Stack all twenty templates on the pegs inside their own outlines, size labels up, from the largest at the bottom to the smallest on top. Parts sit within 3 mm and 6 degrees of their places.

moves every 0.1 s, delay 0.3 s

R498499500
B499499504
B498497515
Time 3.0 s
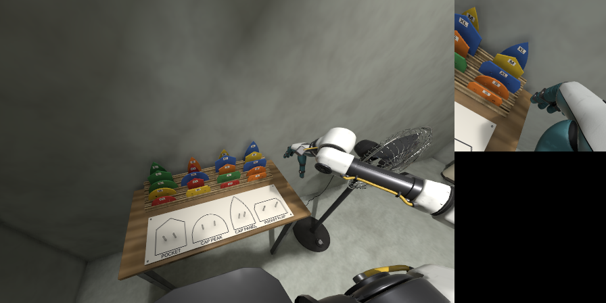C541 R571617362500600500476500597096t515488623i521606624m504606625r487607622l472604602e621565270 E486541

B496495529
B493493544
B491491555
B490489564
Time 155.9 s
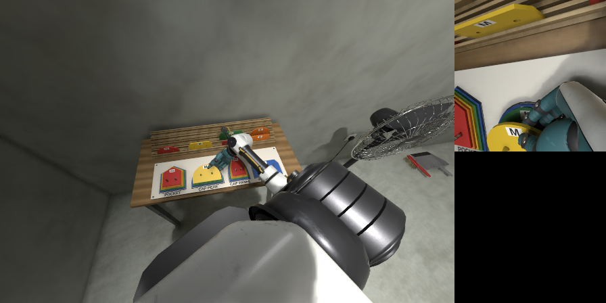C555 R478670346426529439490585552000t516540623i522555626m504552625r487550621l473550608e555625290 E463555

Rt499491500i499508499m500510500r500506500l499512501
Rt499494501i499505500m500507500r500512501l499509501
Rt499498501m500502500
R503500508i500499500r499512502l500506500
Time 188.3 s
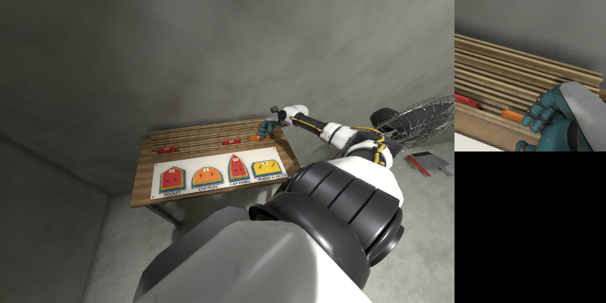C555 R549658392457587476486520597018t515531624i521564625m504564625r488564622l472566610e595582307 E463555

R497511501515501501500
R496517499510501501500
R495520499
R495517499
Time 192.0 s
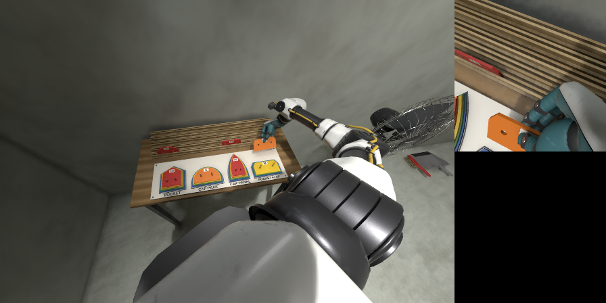C555 R550656376470573438476557579000t517540623i522554626m504552624r488550621l473549609e590585311 E463555

R501503475479501496500
R501504477480501496500
R500505479482500497500l501499500
R500509483485500497500
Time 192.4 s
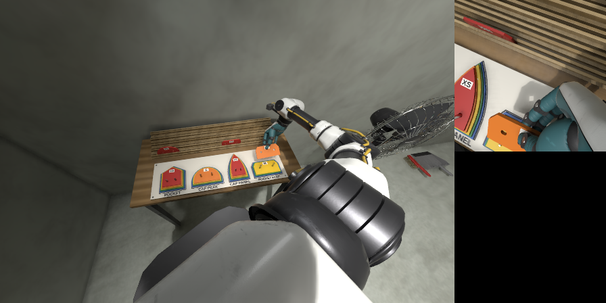C555 R551656364472553420480578559000t517540623i522554626m504552624r488550621l473549609e585592312 E463555

R499512488488500498500
R499514492492500499500
R499513495496500499500
R499508497t501536479
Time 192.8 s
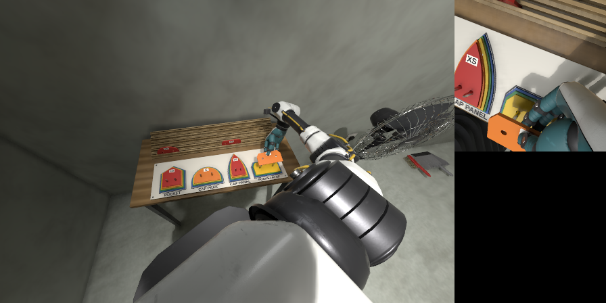C555 R552658357473536411483590541000t517540623i522554626m504552624r488550621l473549609e579597313 E463555

hold
hold
hold
R501500498504501501500
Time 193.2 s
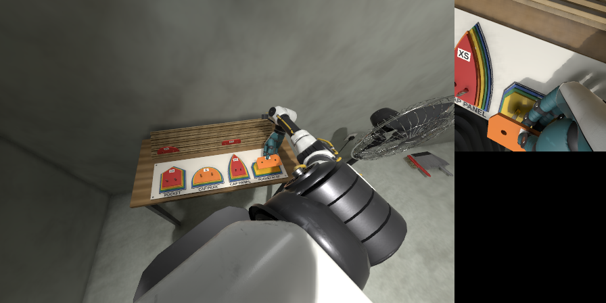C555 R552664355473529408484593534000t517540623i522554626m504552624r488550621l473549609e572602314 E463555

R501501498507501502500
R501501497508502502500
R500501497507502502500t500535480l501499499
R500503497
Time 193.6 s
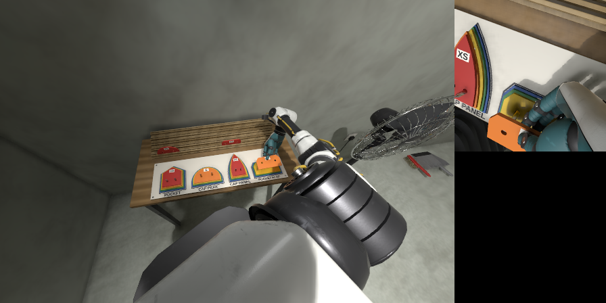C555 R552665355472533410484591538000t517540623i522554626m504552624r488550621l473549609e575601312 E463555

R499504498502500501500
R499506499
R499506500501500500500
R499506499506501501500
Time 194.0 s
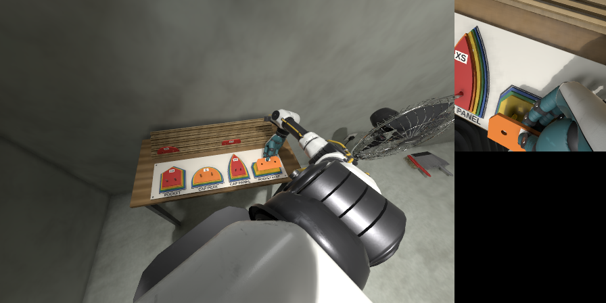C555 R552667355470538412482588544000t517540623i522554626m504552624r488550621l473549608e579600310 E463555

R499504498510501502500
R500501497509500501500
hold
hold
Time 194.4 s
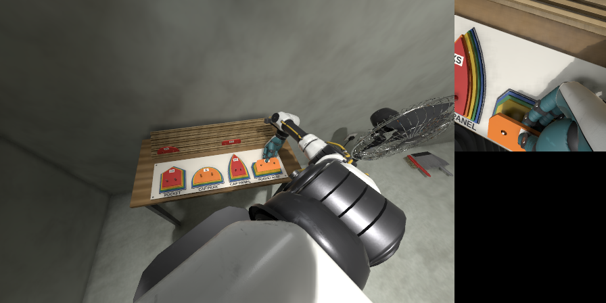C555 R552670355469544416481584550000t517540623i522554626m504552624r488550621l474549608e582599307 E463555

hold
Rt499519492i498486494m500495498r500498499
Rt500501500i500500501m500499500r500499500l500499500
R500499499500500500500t500498500i500502500m500502500r500502500l499502500
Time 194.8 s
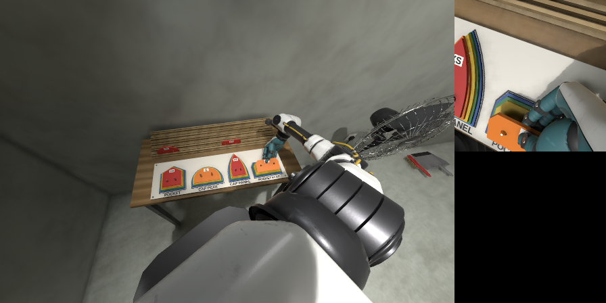C555 R552670355469547417481582553000t517540623i522554626m504552624r488550621l473549608e584598307 E463555

Rt500496500i501504500m500504500r500505500l500503500
Rt499492500i501510500m500510500r500512500l499514501
Rt498491500i500509498m500510500r500512500l500513501
R499498499t498495501i500505499m500507500
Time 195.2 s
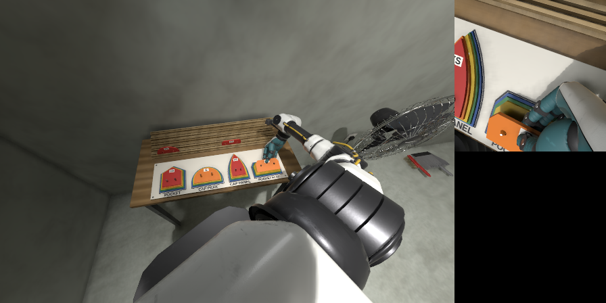C555 R552670355469546417481582553003t517537623i521557626m504554625r488552621l473550608e584598307 E463555

Ri499500499m500506501r499509502l500506500
R496500508m500506502r499509502
R491499522m500506502r499510502
R483495529502501501500i500499500m499507502r499511503
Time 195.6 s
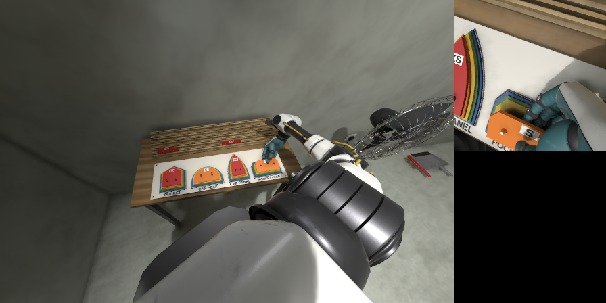C555 R552670355469547417481582553017t515530624i521565625m504560624r488558620l473563609e585598307 E463555

R476489526505502501500m500501500r500505501
R470483518510503500500m500498500r500498500
R463479511514504500500r500496499
R457476505517505500500m500498500
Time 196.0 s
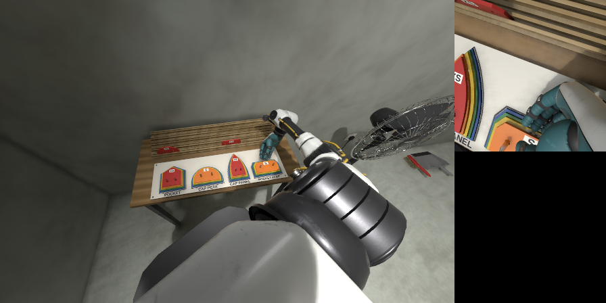C555 R547668364467549419481581556019t515531624i521563625m504566626r487568622l472565609e576601311 E463555

R452475500517506500500r500498500
R450475497517506500500
R451475497516506499500
R457477499515505499500
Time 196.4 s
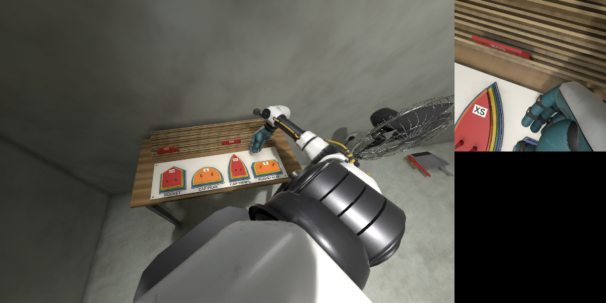C555 R531661368463565433486567573018t515531624i521563625m504564626r487564622l472565609e583599307 E463555

R465481501512504499500
R476486501508503500500
R488493501
hold
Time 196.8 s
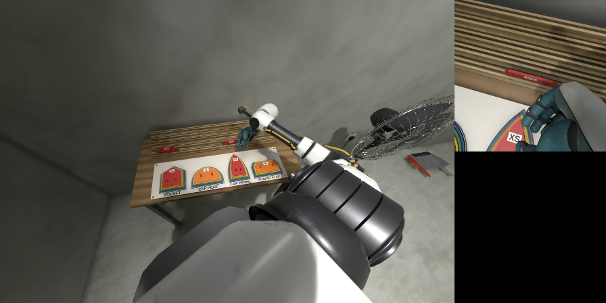C555 R515653368461577449492552585018t515531624i521563625m504564626r487564622l472565609e583601304 E463555

hold
hold
hold
hold
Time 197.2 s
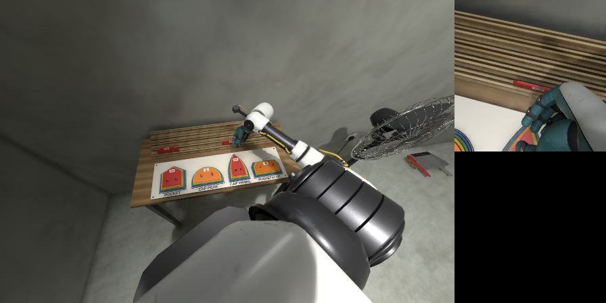C555 R511651369460579454493548588018t515531624i521563625m504564626r487564622l472565609e580605303 E463555

B500500505
R499498499 B500500518
B499500536
B499500551
B498500560
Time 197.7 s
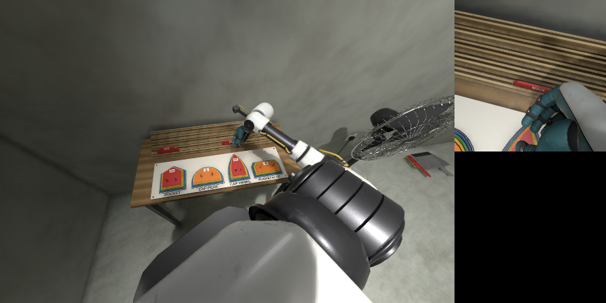C555 R511651369460579454493548588018t515531624i521563625m504564626r487564622l472565609e579605304 E463555

B498501561
R499499499 B499501553
B500500540
B500500522
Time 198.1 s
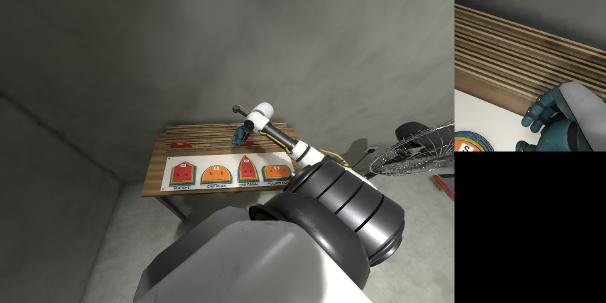C555 R511651369460579454493548588018t515531624i521563625m504564626r487564622l472565609e578605304 E463555

hold
hold
hold
hold
